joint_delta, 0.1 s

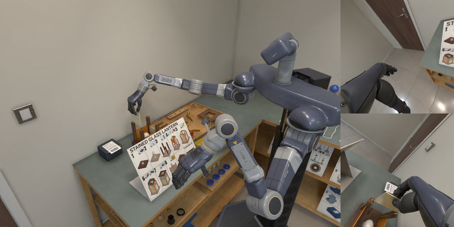R joints 50 86 -60 36 88 -72 -40, 656 -469 293, 7 3 -100, 94 34 7, 0, tips 14 40 124, 24 52 126, 6 54 125, -10 43 56, -22 42 51. L joints 28 69 -32 98 36 -115 25, 535 209 362, 0 0 -100, -100 0 0, 96, tips 15 12 123, 21 -106 124, 4 -106 125, -13 -107 122, -28 -104 102. Torso joints 580. Base. Camera 733 759 963, -20 -84 -49, -96 26 -4

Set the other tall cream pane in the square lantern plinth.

R516488490544479524546500t501511496i498494498m500496498r500500500l500500500 B500500500
